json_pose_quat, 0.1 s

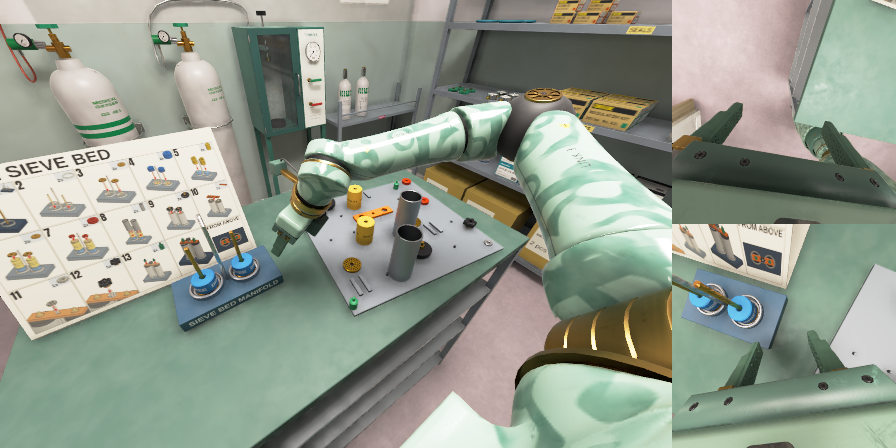R 529 -173 102, 41 25 -88, 52 -86 0, 64. L 409 407 232, 0 0 -100, 0 -100 0, 110. Base. Head -34 40. Camera 163 -48 459, 63 -43 -65, -56 -83 0
{"right": {"position": [0.529, -0.173, 0.102], "rotation": [0.067, -0.934, -0.259, -0.236], "gripper": 0.064}, "left": {"position": [0.409, 0.407, 0.232], "rotation": [0.001, 1.000, 0.000, -0.001], "gripper": 0.110}, "base": [0.000, 0.000, 0.000], "head": [-0.598, 0.701]}

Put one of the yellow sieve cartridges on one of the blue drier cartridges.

{"right": {"position": [0.517, -0.229, 0.103], "rotation": [0.045, -0.956, -0.183, -0.226]}, "left": {"rotation": [0.000, 1.000, 0.000, 0.000]}, "head": [-0.596, 0.701]}
